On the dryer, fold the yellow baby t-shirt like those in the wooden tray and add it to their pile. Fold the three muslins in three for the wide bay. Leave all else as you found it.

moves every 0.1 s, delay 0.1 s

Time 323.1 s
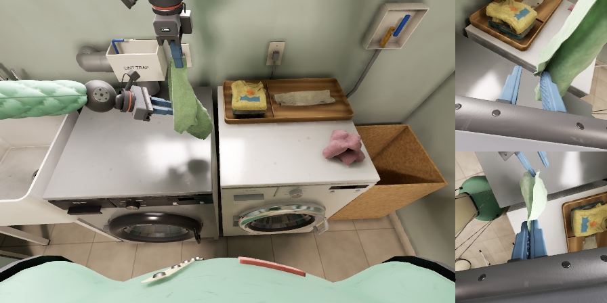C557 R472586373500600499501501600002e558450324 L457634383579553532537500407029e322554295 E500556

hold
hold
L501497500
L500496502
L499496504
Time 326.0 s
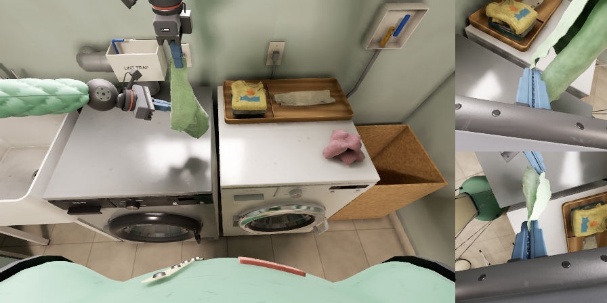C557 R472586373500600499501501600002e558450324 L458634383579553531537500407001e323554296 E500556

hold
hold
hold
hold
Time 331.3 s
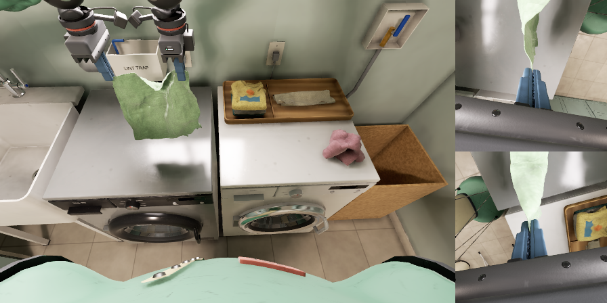C557 R472596373500600499501501600002e554454328 L423596373500600500500500400001e326520295 E500556

hold
hold
hold
hold
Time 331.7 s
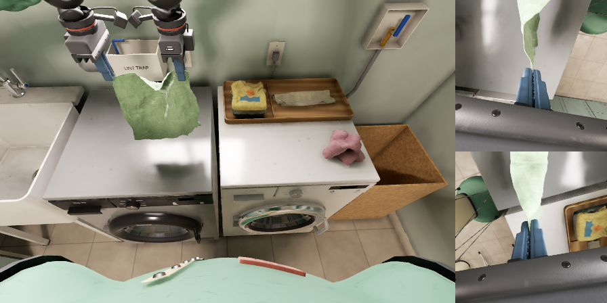C557 R472596373500600499501501600002e554454328 L423596373500600500500500400001e326520295 E500556

hold
R501499501 L500499501
R500499504 L499499504
R500500510e504517517 L497499510
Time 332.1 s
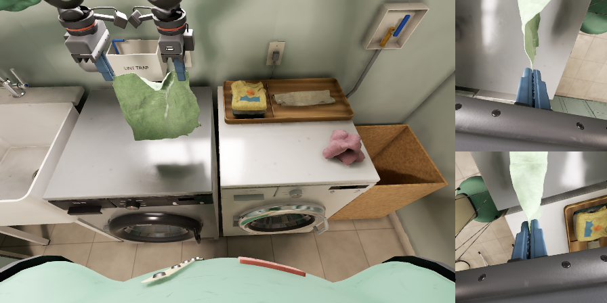C557 R472596373500600499501501600002e554454328 L422597374500600500500500400001e326520296 E500556

R499500515e511525524 L495498515
R498501520e514531529 L493499520
R497501524e514534530 L492499523
R497502526e515539532 L491500525
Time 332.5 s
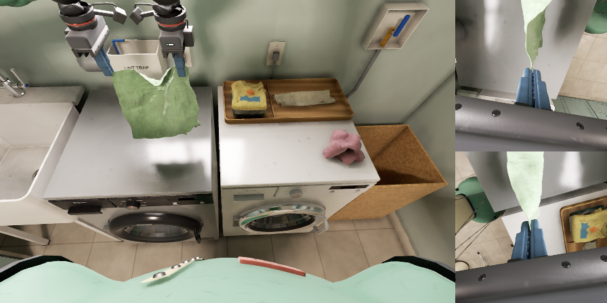C557 R471597381500600499501501600002e560463337 L420597381500600500500500400001e328520298 E500556

R497503527e510538529 L490500527e509499514
R496503529 L489499528e510498516
R496503529 L488498529e510500517
R495503529e494530520 L488500529e511502518
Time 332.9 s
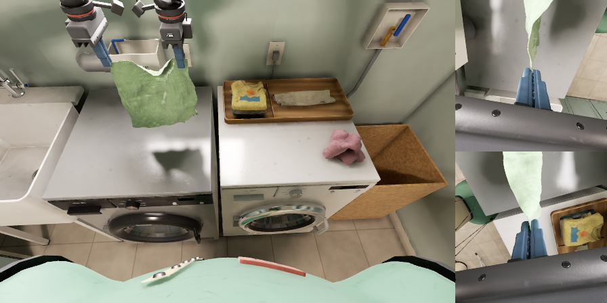C557 R469599393500600499501501600002e563473344 L415597393500600500500500400001e330519302 E500556

R496504528e502539524 L489501528e512502519
R497505527e501538522 L491501526e512502519
R499505526 L492500525e511503518
R498505521 L493500521e510502516
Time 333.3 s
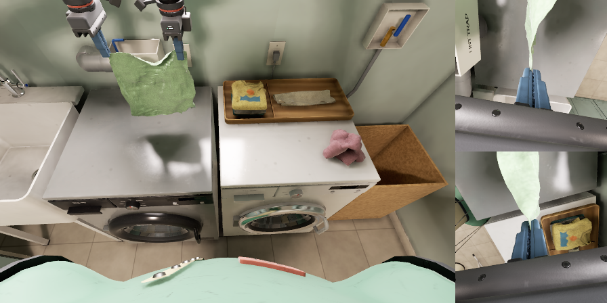C557 R468601403500600499501501600002e565482350 L411598403500600500500500400001e333518306 E500556

R497505516 L494501516
R498506511 L495501510
R499507506501500500500 L497502505
R501510501502500500500 L500507501501500500500
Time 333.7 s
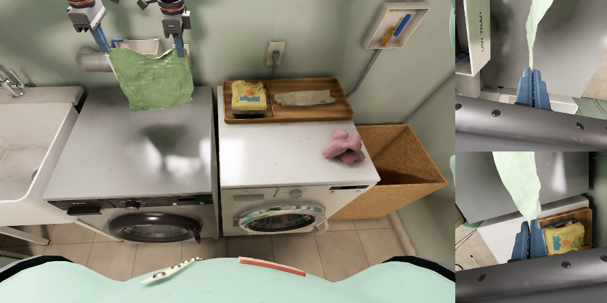C557 R466604411500600499501501600002e562488352 L407599411500600500500500400001e335519309 E500556

R501515498503500500500e497523511 L501513498502500500500
R502521495503500501500e501529514 L502519495503500500500
R502525494502500501500e498529513 L501524494503500500500
R501525492502500500500e492522509 L502526492503500500500
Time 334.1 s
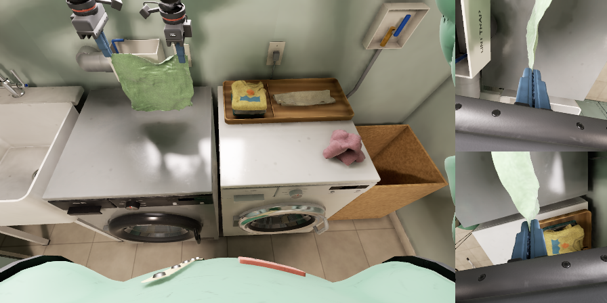C557 R466612411500600502501498600002e564493355 L407606411500600503500503400001e334522309 E500556

R500524490503500500500e489519508 L501525490503500500500
R500520488504500500500e495518508 L501520487504500500500
R501517486505500500500e500520509 L501518484505500500500
R502515483506500500500e498516507 L501515482505500500500
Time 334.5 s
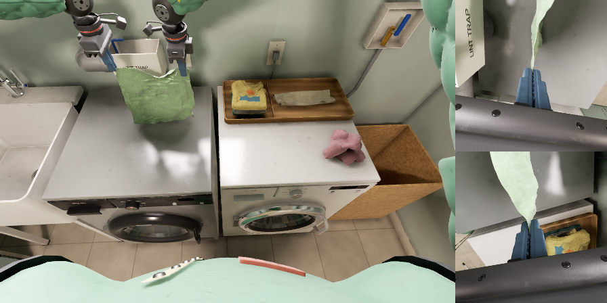C557 R466622407500600507501493600002e563497357 L407617407500600508500508400001e331526305 E500556

R502515480506500500500e498513505 L502514479505500500500
R502514477505500500500e499516506 L502514476505500500500
R501514476505500500500e497514505 L501515475505500500500e488523486
R501514477505500500500e496514505 L501514476506500500500e488525486
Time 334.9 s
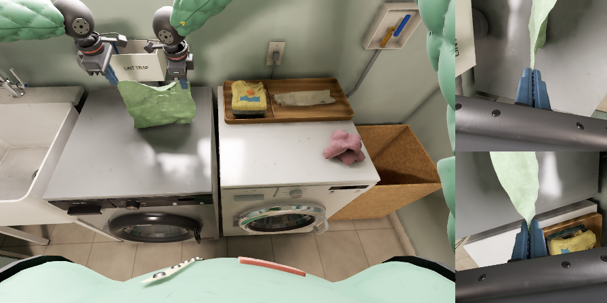C557 R466629399500599514501486599002e563499358 L407624398500599515500515401001e326531299 E500556

R500514477506500500500e497516506 L500515475506500500500
R501515476506500500500e495516506 L501515475506501500500
R502515476506500500500e496518507 L502515475505500500500
R502516476506500500500e497522508 L502515476506500501500
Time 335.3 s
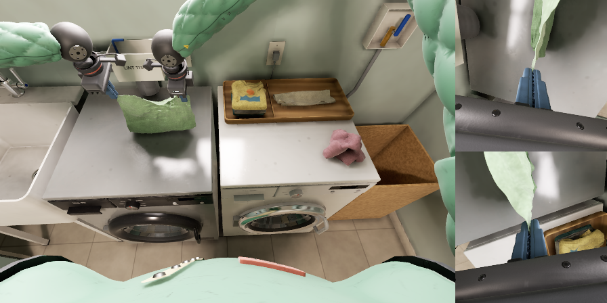C557 R466634391500598522501478598002e563500359 L407630390500598522500522402001e322536292 E500556

R501517477506500500500e493519507 L501516476506500501500
R501516477506500500500e485513504 L501517475506500500500
R500516476506500500500e482509503 L501516475506500500500e492518484
R500517474506500500500e481511503 L501517474506500500500e492522483
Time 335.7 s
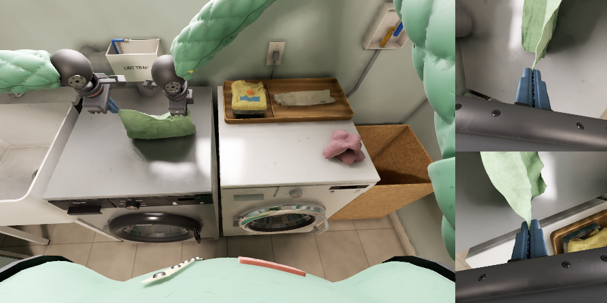C557 R466642382500595530501470595002e561505360 L407637380500595530500530405001e318541285 E500556

R501516476506500500500e482512503 L501516475506500500500
R502516475506500500500e482514503 L501517474506500500500
R502516476505500500500e481516503 L502517475505501500500
R502517476505500500500e482518504 L502517475505501500500
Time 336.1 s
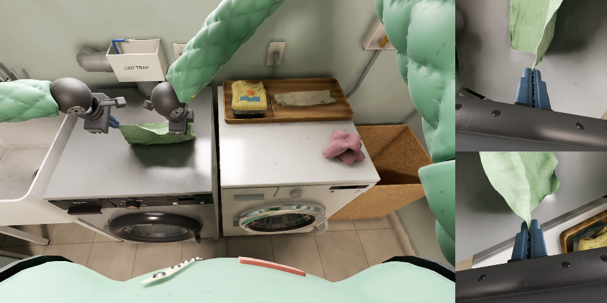C557 R466649372500592538500462592002e555508361 L407644370500592538500538408001e315548277 E500556

R501518475505500500500e483522505 L502517474505500500500
R501517475505500500500e495535509 L501517474505500500500
R501516475505500500500e499539509 L501517474505500500500e498513485
R502516477505500500500 L501516476505500500500e498516485
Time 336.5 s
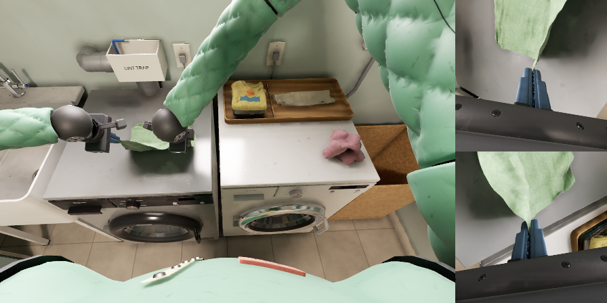C557 R466658362500589545500455589002e550521365 L408653359500589546500546411001e312554268 E500556

R501515477504500500500 L501515477504500500500
R500515476504500500500 L501516477504500500500
R500515477503500500500e492531504 L501515477503500500500
R501516476503500500500e501541506 L501516476503500500500
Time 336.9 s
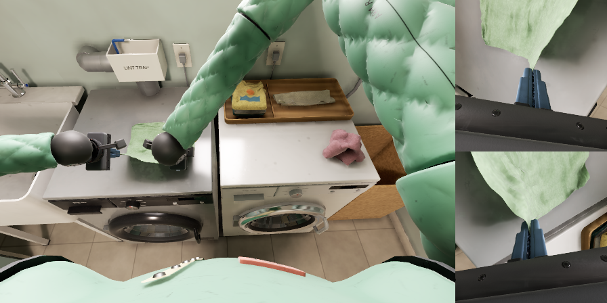C557 R466664352501586551500449586002e545530366 L407660350500586551500551414001e311558263 E500556

R502516478e499538504 L501516476
R502515479502500500500e490526501 L502515478502500500500
R501512481503500500500e485519499 L501512480503500500500e500508492
R500508485503500500500e493521500 L500509485503500500500
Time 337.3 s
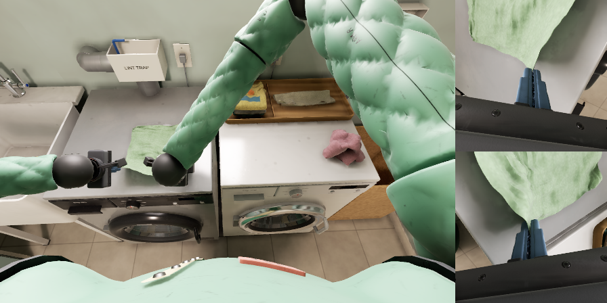C557 R466671344501585553500447585002e543542367 L407667341500584554500554416001e310560259 E500556

R500505489503500500500e500522501 L500506489502500500500
Re502512501 L502501495
hold
hold
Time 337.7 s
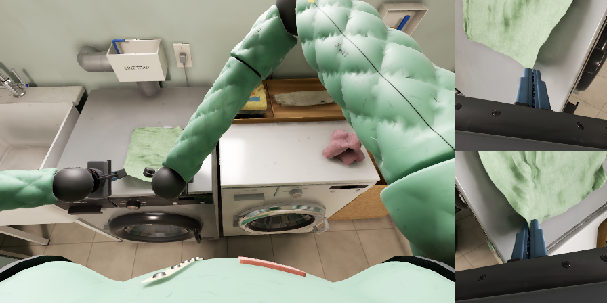C557 R466673341501583556500444583002e543547367 L408669337500583556500556417001e310561258 E500556

R501499499
hold
hold
L500499499
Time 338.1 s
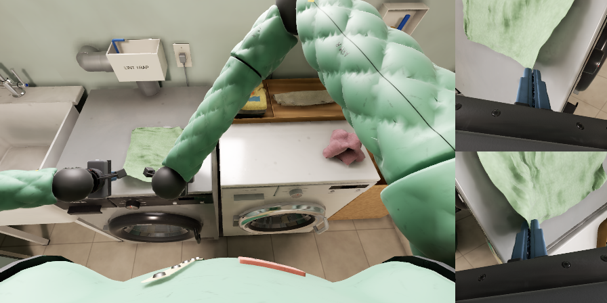C557 R466673340501583556500444583002e543547367 L407669337500583556500556417001e310561258 E500556

L500500500
L500499500
hold
hold
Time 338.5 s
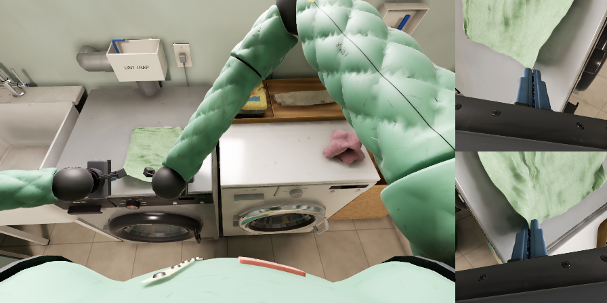C557 R466673340501583556500444583002e543547367 L407669338500583556500556417001e310561257 E500556

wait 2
R501496500495500501500 L501496501496500501500
R501494502490500501500 L500494504491500501500
R502492506488500500500 L501491507488500500500
R501492506488500500500 L501491508488500500500
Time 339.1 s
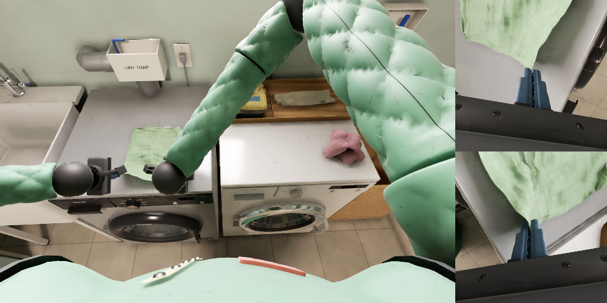C557 R466672341500588548501452588002e550545368 L407668339500587548500548413001e311560260 E500556

R500491507488500500500e517490501 L500490509488500500500
R500492507488500500500e517492501 L500491509488500500500
R500492508488500500500e518494501 L500491511488500500500
R501493509487500501500e520495501 L500492512488500500500
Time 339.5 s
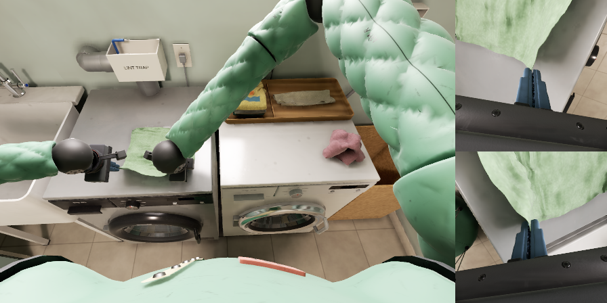C557 R466669344501595532500468595002e558541368 L406665343500595532500532405001e311558265 E500556

R501493510488500501500e516498500 L500493514488500500500
R501494511488500500500e517500501 L501494514487500500500
R502496511488500500500e513505500 L501495515487500500500
R501495512487500500500 L500495516488500500500
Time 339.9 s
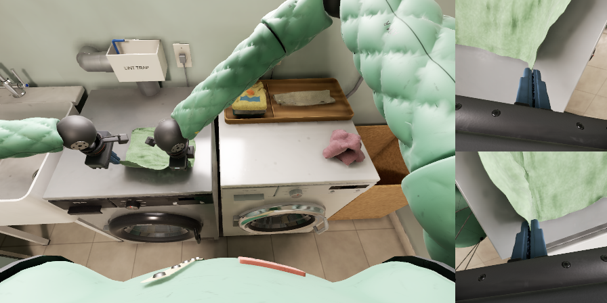C557 R466668349500599515501485599002e565540368 L406664349500599515500515401001e314556275 E500556

R501498512487500500500 L499499515488500501500
R501497512488500500500 L500498516488500501500
R502500512488500500500 L500500516488500500500
R501501511488500501500 L500502515488500500500
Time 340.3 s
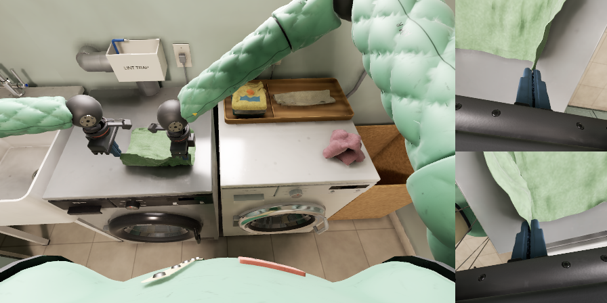C557 R466667354500600497501503600002e572543368 L406663356500600497500497400001e318555285 E500556

R501503511488500500500 L500504515488500500500
R501503511488500500500 L500504514488500500500
R500504510488500500500 L500505514488500500500
R501505510488500500500 L500507513488500500500
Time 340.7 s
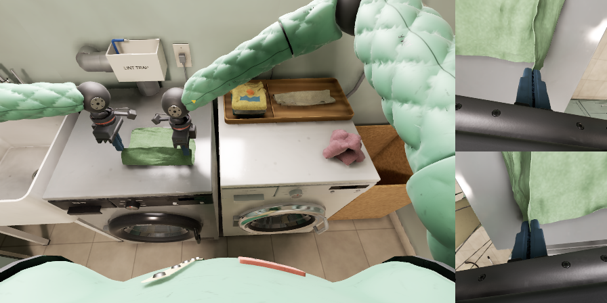C557 R465668359500598481501519598002e575549368 L405665361500598482500482402001e321556293 E500556

R501506508489500500500 L500508511488500500500e519505533
R502506508488500500500 L500509510488500500500e520505533
R501506507488500500500 L500509509488500501500
R501507506488500500500 L500509508488500501500
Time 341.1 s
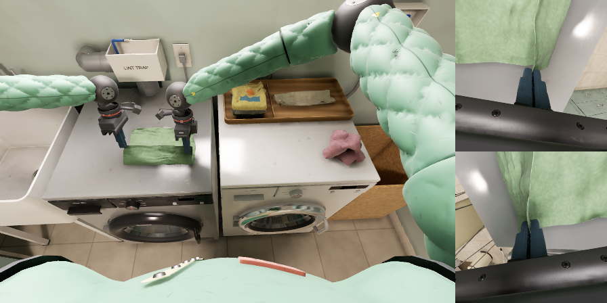C557 R466671363500594465501535594002e576559367 L405669367500594465500465406001e328557304 E500556

R501507504488500500500 L500509506488500500500
R501507504488500501500 L500509506488500500500
R501507503488500501500 L500509504488500500500
R501506502488500500500 L501508503488500500500
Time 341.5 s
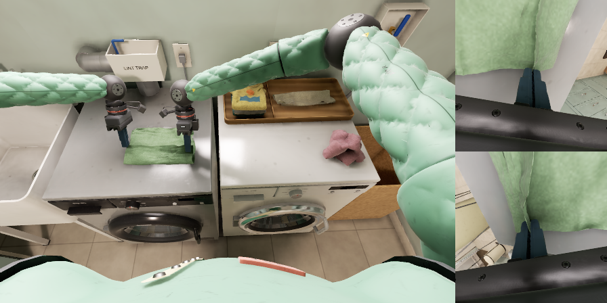C557 R466675365500586448500552586002e576569366 L405673370500586449500449414001e334561314 E500556

R500506501488500500500 L500507502488500500500
R500505501489500500500 L500506501489500500500
L500503500493500501500
R501499499498500500500
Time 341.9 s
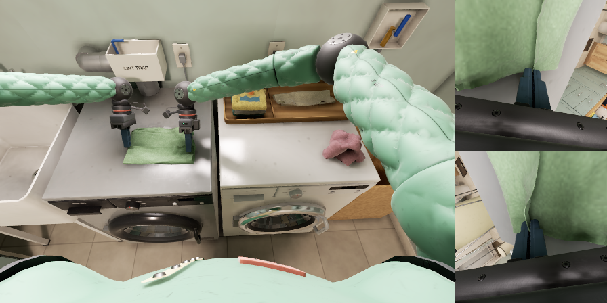C557 R466678366499575434500566575002e573579364 L404677371500576435500435424001e341566321 E500556

L501498499
hold
hold
hold
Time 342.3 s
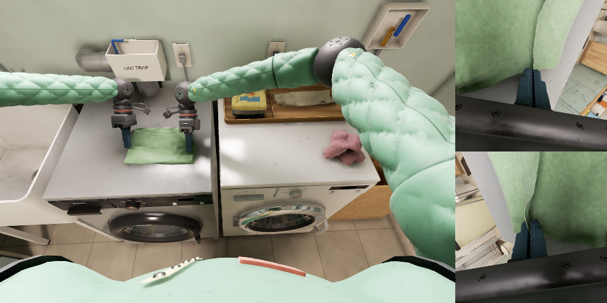C557 R466678366499574433500567574002e573580364 L404678371500574433500433426001e342567322 E500556

R501499499500500500507 L501499499500500500510
L501498499500500500508
R501498499
hold
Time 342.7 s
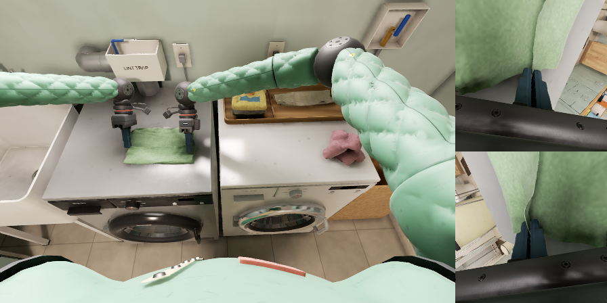C557 R466678366500574433500567574008e573580364 L404678371500574433500433426011e342567322 E500556

R501498499500500500508 L501498498500500500508
R501497499 L501497499
R501496499 L500496499e507501508
R501494501 L500494501
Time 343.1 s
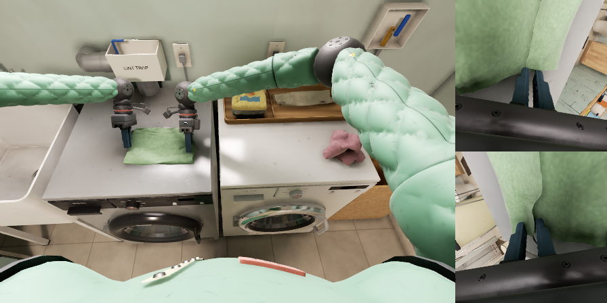C557 R466678366500574433500567574016e573580364 L404677371500574433500433426009e342567322 E500556

R501492503 L500491503
R501489507 L499489505
R501488510e488497502 L497488507
R501488513 L497489509
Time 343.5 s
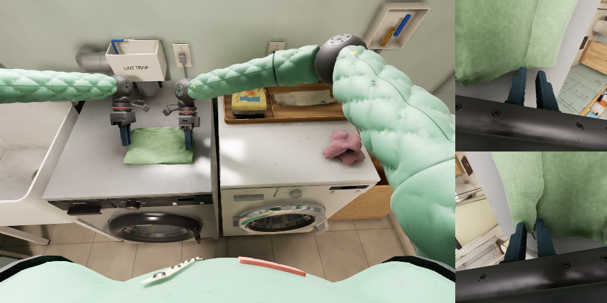C557 R466675368500574433500567574016e573578364 L404675373500574433500433426016e342565322 E500556

R501488514500500500503 L499490511500500500503
R501489515501502500500 L501492512502499500500
R501492516502503500505 L501494513504498501505
R502493519503503500500 L502496514506497501500
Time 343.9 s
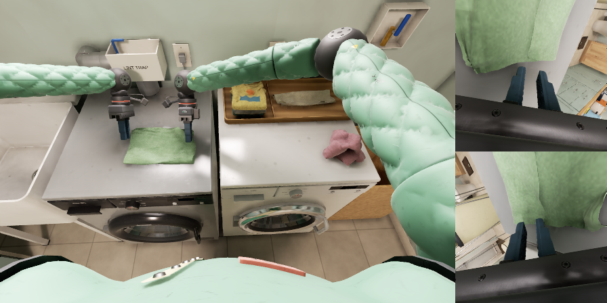C557 R466670375499574433502567574021e572574365 L403671378501575434501434425021e343563323 E500556

R501493521503503500500 L503496516506497501500e510500511
R501493523503504500500 L503497518506496500500
R502493524502504500504 L504497519506496500504
R503494525502503499500 L504498519506496501500
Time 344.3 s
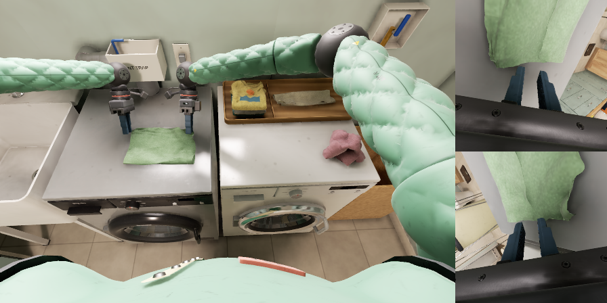C557 R466668384495577436506564577025e571573365 L404670386503580441505441420025e343562324 E500556

R502494525503503499503 L505496519506497501503
R502494524503503500500 L505497518506497500500
R502495522503504500500 L504498516505497500500
R502495519503504500500 L503498514505496501500e510502510
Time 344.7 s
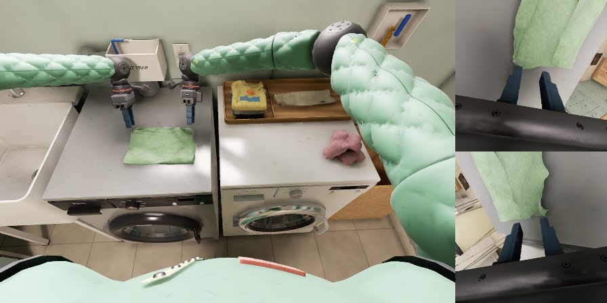C557 R467666395493579439509562578028e570572365 L405670394506585447509447416028e345562326 E500556

R502496515503503500504 L504497512506496501504
R502497511503503500500 L503497509506497501500
R501497507503503500500 L502498506506497501500
R501498503
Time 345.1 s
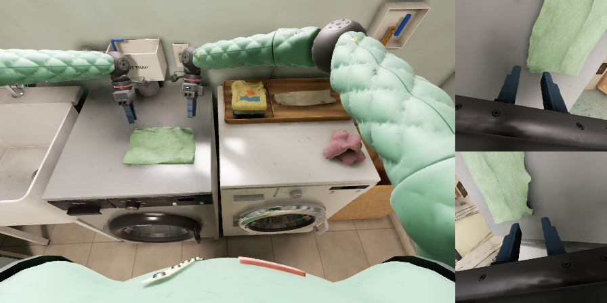C557 R467665401490581442514558580032e570571365 L406670399507589454514454412032e345561325 E500556

R501499500501501500500
R501499499
hold
L501499499501500500500
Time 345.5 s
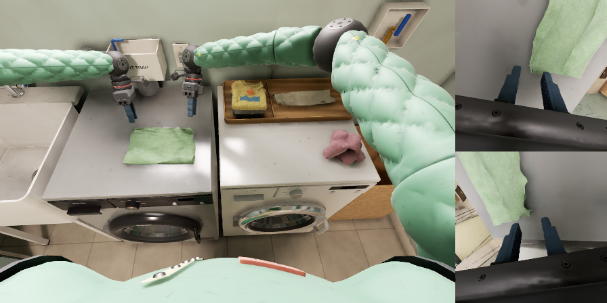C557 R467665402490582443515557580032e570570365 L406670399507590457515456412032e345561325 E500556

R500500498503498500500 L501500498505502500500
R499502496506495499503e486499500 L501502497510504501500
R496505492507494499500e484498500 L502504494514506501500
R494507490508494499500 L502506492514506502500
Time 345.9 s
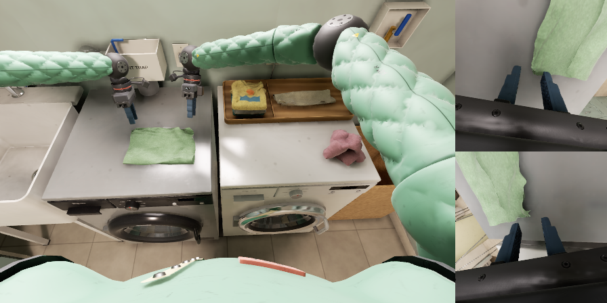C557 R466667401493585448511552585035e569568366 L407671398505594467511467406032e341560322 E500556

R494510489508494500500 L503508490514506502500
R494510489508494500500 L503509491514506501500
R496510491508494499500 L503508493514506501500
R497509492508494499500 L503507495514506501500e497502496
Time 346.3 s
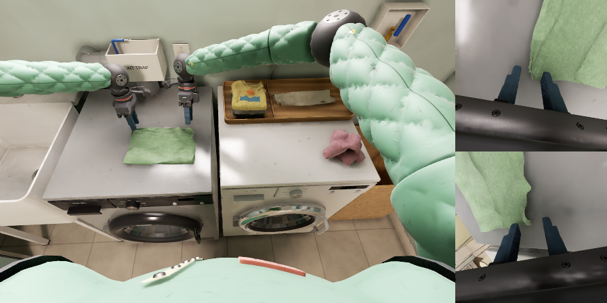C557 R463671397497590457505543590035e567567366 L407675396501599484504484401032e337560317 E500556

R499508494505496500500 L503507496509504501500e501503501
R500507494 L503507497
R501507496 L502507497
R501507496 L502507498
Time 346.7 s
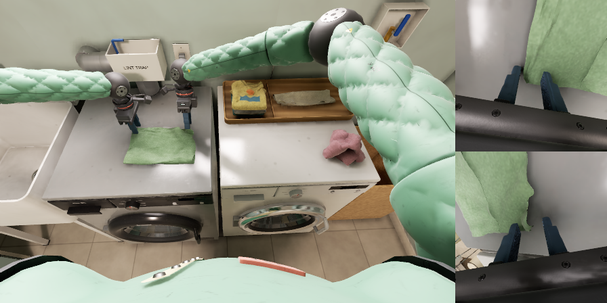C557 R462675395500592462500538592035e566566367 L408679395500600495500495400032e335560315 E500556

R501506496 L501505498
R500505496 L501503498
R501503497 L501501498
R501502498500500500495 L501500498500500500495
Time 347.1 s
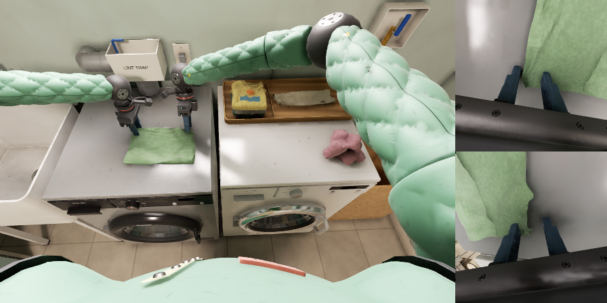C557 R462678394500592462500538592035e565568366 L408681394500600495500495400032e336561315 E500556

R501501498
R501500497500500500489 L501500498499500500490
R501499496
R501499496501500500494 L501500498498500500494
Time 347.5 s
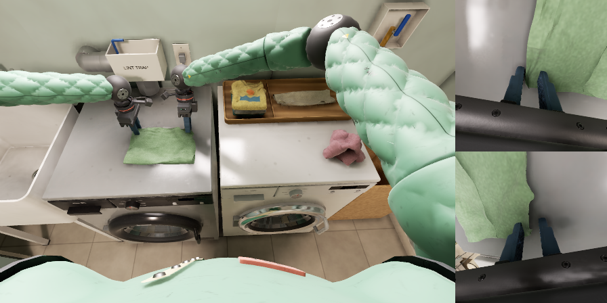C557 R462679394500592462501538592024e565569366 L408681394500600494500494400022e336561315 E500556

R501500496
R501500497500500500494 L501500498498500500495
R500500497 L501500497498500500500
R500499497500500500494 L501500497497500500495
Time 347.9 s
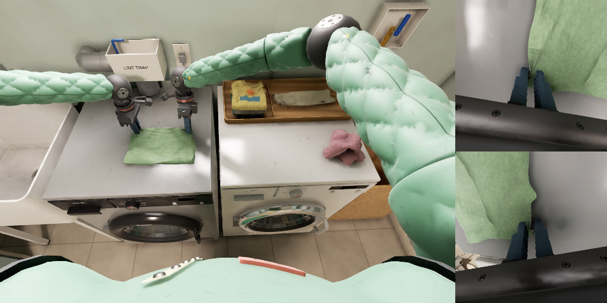C557 R462679393500592462501538592012e565569366 L408681394500600492500492400011e336561316 E500556

R501499497 L501500497497500500500
R501500498500500500505 L502499498497500500504
R501500499
hold
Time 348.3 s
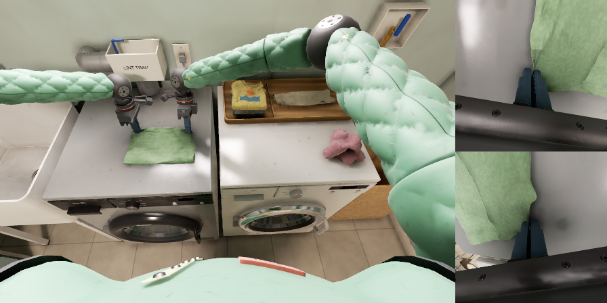C557 R462680392500592462501538592002e565569366 L408681394500599489500489401003e337561317 E500556

hold
R501499499500500500495 L501500499500500500495
R501498499
hold
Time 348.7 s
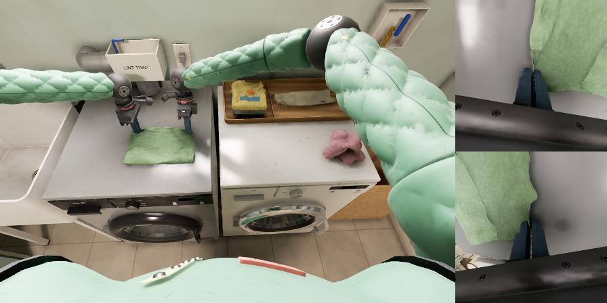C557 R462680392500592462501538592002e565569366 L408681394500599488500488401002e337561317 E500556

hold
hold
hold
R501496498505500501500 L501496498503500500500
R501492497509500501500 L501491497506500500500
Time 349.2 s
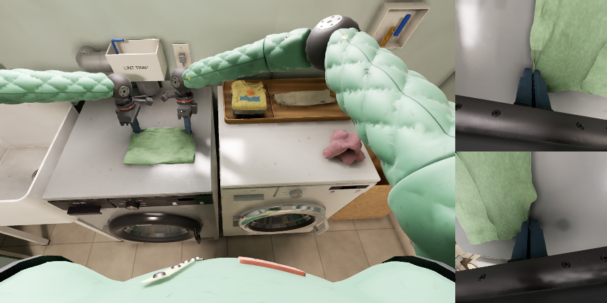C557 R462679392500593464501536593002e566568366 L408681394500599490500490401002e337561316 E500556

R502488496511500500500 L501487495508500500500
R502487494511500500500 L501485494508500500500
R502488493510500500500 L501485493508500500500
R502488493510500500500e496482501 L502484492508500500500e494495492
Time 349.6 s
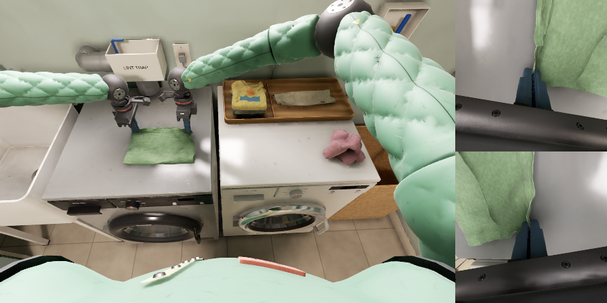C557 R463675390500598478500522598002e569559367 L409676392500600501500501400002e332559310 E500556

R502488492511500500500 L501485490508500500500
R502488490511500500500 L501486489508500500500
R502489488510500500500 L501488487508500500500
R502489488510500500500 L502488486508500500500
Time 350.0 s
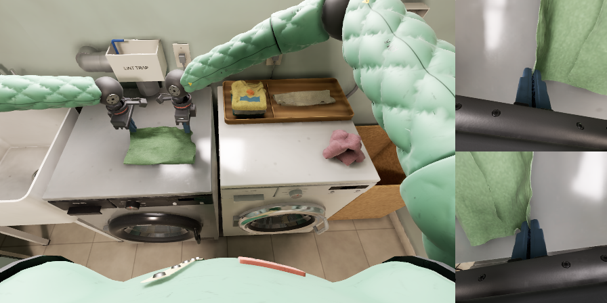C557 R463671387500600493501507600002e569548368 L409671388500599512500512401002e327557303 E500556

R502491486510500500500 L501489484508500500500
R502492485510500500500 L501490483507500500500
R502493484510500500500 L501492482507500500500
R502495484511500500500 L502494481508500501500
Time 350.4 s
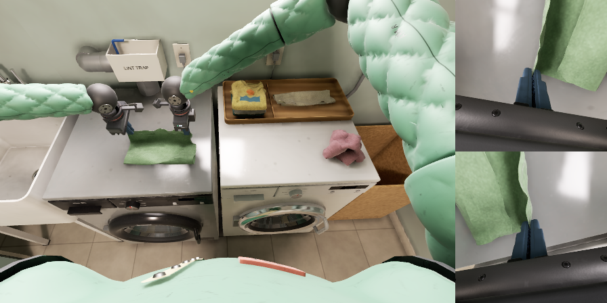C557 R463668382500600506500494600002e568542368 L409667382500598521500521402002e324557297 E500556

R502497484511500500500 L502497481508500501500
R502498483510500500500 L501498481508500500500
R502500484510500500500e483495499 L501500482508500500500
R502501484511500500500 L501502481508500500500e495503488
